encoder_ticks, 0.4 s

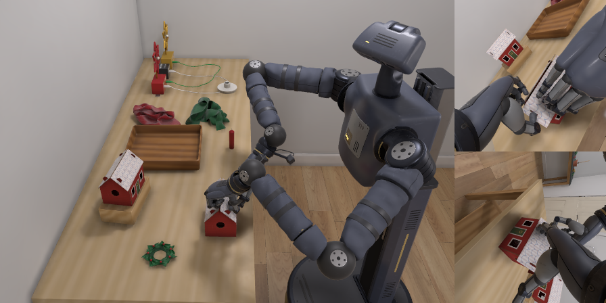R joints 92 29 -108 124 34 -63 20, 496 -26 97, 62 -29 -73, 25 95 -17, 96, tips 15 -36 106, 21 129 107, 4 130 108, -13 130 105, -31 124 85. L joints 55 32 -50 106 53 -79 18, 556 79 112, 0 0 -100, -79 61 -1, 27, tips 16 -18 106, 16 -76 108, 6 -43 74, -10 -40 66, -21 -39 60. Torso joints 644. Base. Camera 679 1046 1022, -12 -81 -58, -99 15 -1
3099,2380,823,3453,2434,1328,2275,96,15,-36,106,21,129,107,4,130,108,-13,130,105,-31,124,85,2671,2414,1476,3250,2645,1155,2255,27,16,-18,106,16,-76,108,6,-43,74,-10,-40,66,-21,-39,60,644,0,0,2048

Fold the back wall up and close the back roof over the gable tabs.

3090,2374,821,3443,2427,1327,2279,96,16,-36,106,21,129,107,4,130,109,-13,130,105,-31,124,84,2660,2422,1475,3261,2642,1159,2258,27,16,-18,106,15,-76,108,6,-43,74,-10,-40,66,-21,-39,60,644,0,0,2048
